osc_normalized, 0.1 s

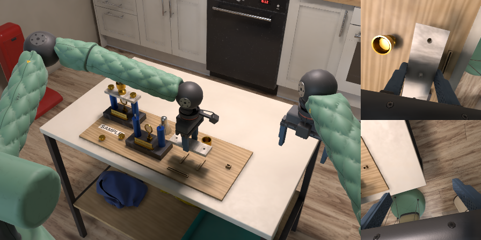R 718 -367 273, 0 0 -100, 0 -100 0, 110. L 707 9 102, 0 0 -100, -100 -9 0, 47. Camera -63 -562 1013, 60 48 -64, 60 -80 -3

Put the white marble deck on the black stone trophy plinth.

[0.000, 0.000, 0.000, 0.000, 0.000, 0.000, -1.00, -0.020, 0.055, 0.138, 0.000, 0.000, 0.000, 0.32]
